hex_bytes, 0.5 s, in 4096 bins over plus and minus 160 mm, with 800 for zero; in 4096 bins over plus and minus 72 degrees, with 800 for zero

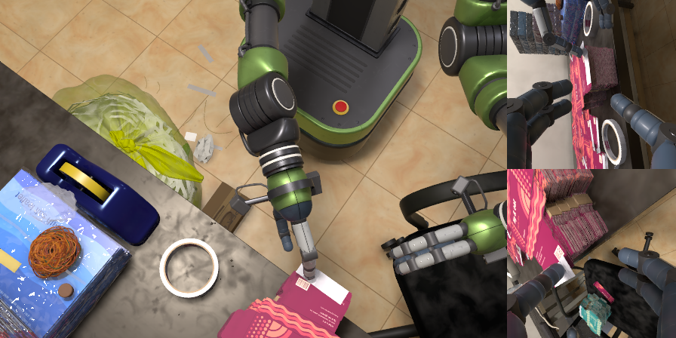R 77 771 137, 20 74 -64, -22 67 71, 55, tips 0 -37 146, 12 35 146, -12 36 146. L 224 736 122, -91 31 -29, 29 95 10, 39, tips 0 29 145, 12 -27 146, -12 -27 147. Camera 836, 1 94 34, 100 -1 0

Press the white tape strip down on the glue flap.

84285B7FF8008008008FE800800800800800800800800800800800800800800800B10800800800800800800800800800
